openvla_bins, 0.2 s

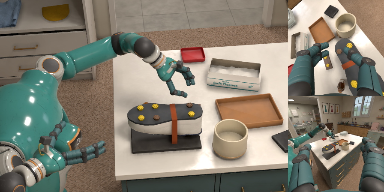R -172 110 1297, 63 -47 62, 78 38 -51, 126, tips 0 -75 146, 12 74 147, -12 74 147. L 158 -30 1767, 67 59 44, -41 80 -44, 37, tips 0 28 146, 12 -26 146, -12 -26 146. Base. Camera 1364, -4 -76 -65

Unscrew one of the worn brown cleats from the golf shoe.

128 128 128 128 128 128 255 128 128 128 128 128 128 128 128 128 128 128 128 128 128 128 74 128 128 128 128 128 128 128 128 128 128 131 126
